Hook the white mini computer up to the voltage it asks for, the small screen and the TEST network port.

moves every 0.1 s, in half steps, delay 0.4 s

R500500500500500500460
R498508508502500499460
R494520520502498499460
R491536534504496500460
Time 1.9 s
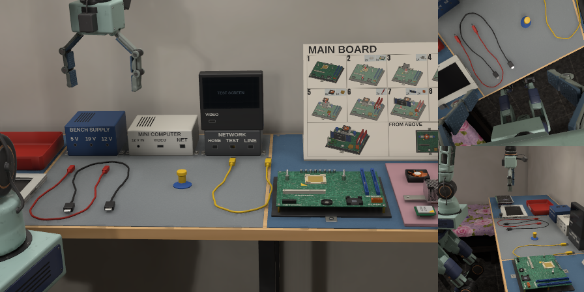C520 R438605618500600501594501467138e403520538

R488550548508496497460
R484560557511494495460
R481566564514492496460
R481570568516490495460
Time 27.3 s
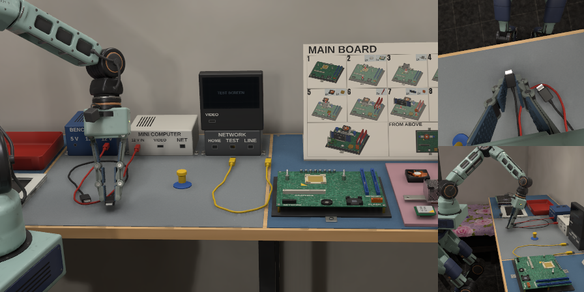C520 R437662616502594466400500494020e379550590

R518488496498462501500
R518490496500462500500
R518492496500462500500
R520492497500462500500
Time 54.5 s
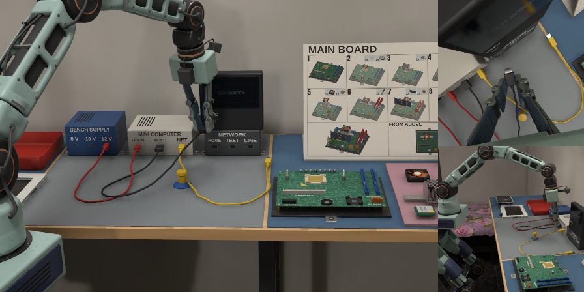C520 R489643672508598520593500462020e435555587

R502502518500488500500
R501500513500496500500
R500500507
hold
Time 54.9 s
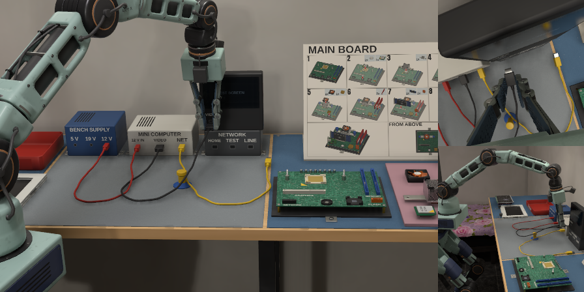C520 R491643676503598521599500486020e441563590

hold
hold
R500498504
R499496510
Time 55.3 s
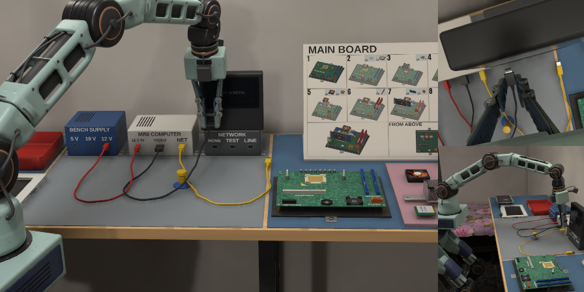C520 R492643679502598521599500490020e441565591

R499498510
R499498510
R500498512
R501500513
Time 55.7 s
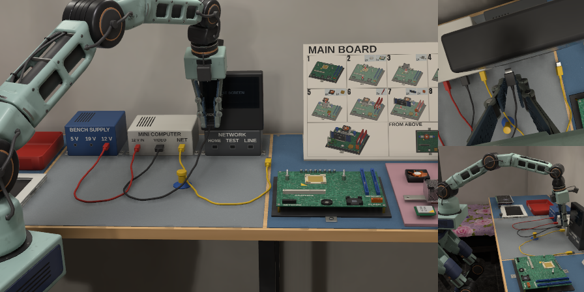C520 R491643680502598521599500490020e442566592

R502500515
R501500516
R500500514
hold
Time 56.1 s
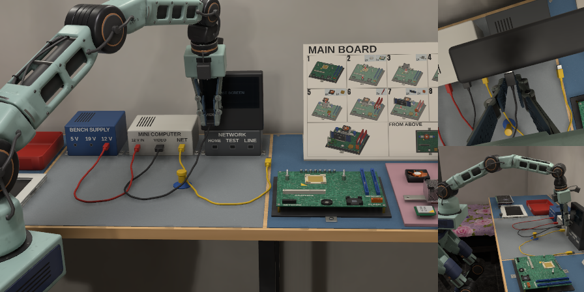C520 R492643682502598521599500490020e442570594

hold
R502500518
R502500525506500499500
R503500531508500497500
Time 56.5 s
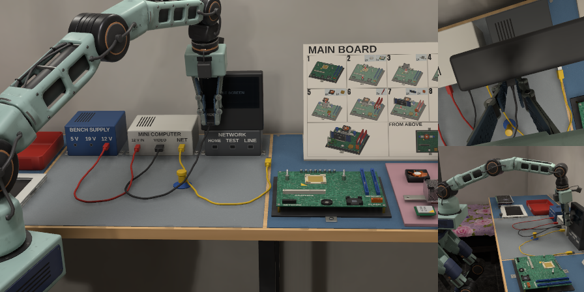C520 R492643682501598520599501489020e443573595

R502500537
R502498529508498497500
R502498529
hold
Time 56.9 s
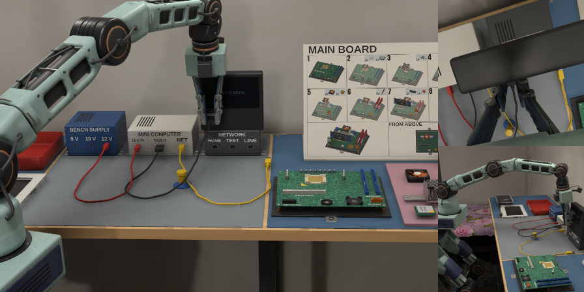C520 R492643684501598520599501489020e443576596

hold
R499498522508500497500
R499500513506500499500
R499500506
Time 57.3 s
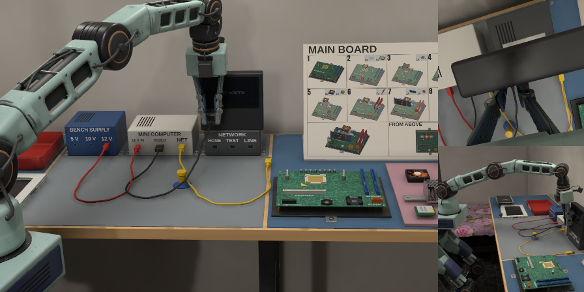C520 R492643684501598520599501490020e444578597

R497500499502500499500
R498498497
hold
hold
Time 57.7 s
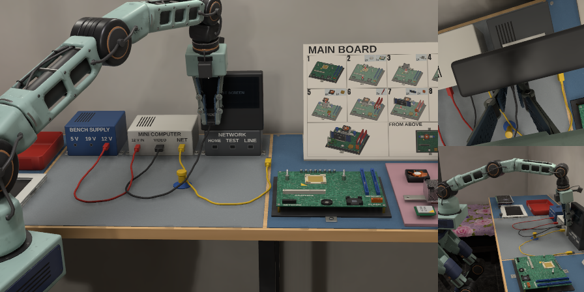C520 R492643684502598521599501490020e443574595

R500498500500500500500
hold
hold
hold
